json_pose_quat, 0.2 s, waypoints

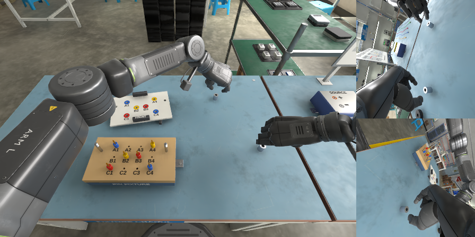R 383 -273 858, 39 0 -92, 1 100 0, 18, tips 15 24 124, 15 70 125, 6 44 74, -10 40 66, -22 39 60. L 619 -157 859, 42 -15 -89, 34 94 0, 18, tips 15 -24 124, 15 -70 125, 7 -43 74, -10 -40 66, -22 -39 60. Base. Head 0 44. Camera 141 -3 1281, 62 0 -79, 0 -100 0
{"right": {"position": [0.383, -0.273, 0.858], "rotation": [0.201, 0.004, 0.980, -0.001], "gripper": 0.018, "thumb": [0.015, 0.024, 0.124], "index": [0.015, 0.070, 0.125], "middle": [0.006, 0.044, 0.074], "ring": [-0.010, 0.040, 0.066], "little": [-0.022, 0.039, 0.060]}, "left": {"position": [0.619, -0.157, 0.859], "rotation": [0.226, 0.171, 0.958, -0.040], "gripper": 0.018, "thumb": [0.015, -0.024, 0.124], "index": [0.015, -0.070, 0.125], "middle": [0.007, -0.043, 0.074], "ring": [-0.010, -0.040, 0.066], "little": [-0.022, -0.039, 0.060]}, "base": [0.000, 0.000, 0.000], "head": [0.000, 0.769]}

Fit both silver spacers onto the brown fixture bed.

{"right": {"position": [0.385, -0.273, 0.842], "gripper": 0.019, "thumb": [0.015, 0.023, 0.124], "middle": [0.006, 0.044, 0.075], "little": [-0.021, 0.040, 0.059]}, "left": {"position": [0.620, -0.157, 0.844], "thumb": [0.015, -0.023, 0.124], "middle": [0.006, -0.043, 0.074], "little": [-0.021, -0.039, 0.060]}}
